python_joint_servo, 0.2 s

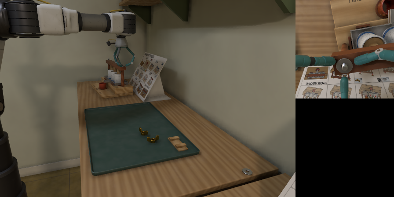R joints 90 61 -87 82 88 -93 40, 609 -499 180, 0 -2 -100, 95 -32 1, 39, tips 0 -25 167, 22 13 168, -23 13 168. Torso joints 430. Base. Camera -724 -548 426, 94 -8 -32, -9 -100 1
arm.servo_j([1.565, 1.062, -1.512, 1.427, 1.535, -1.618, 0.694])
arm.gripper.move(0.039)
arm.move_thumb(0.000, -0.025, 0.167)
arm.move_index(0.022, 0.013, 0.168)
arm.move_middle(-0.023, 0.013, 0.168)
torso.move(0.430)
base.move(0.000, 0.000, 0.000)

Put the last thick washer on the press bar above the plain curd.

arm.servo_j([1.572, 1.063, -1.510, 1.429, 1.537, -1.626, 0.695])
arm.gripper.move(0.040)
arm.move_thumb(0.000, -0.026, 0.168)
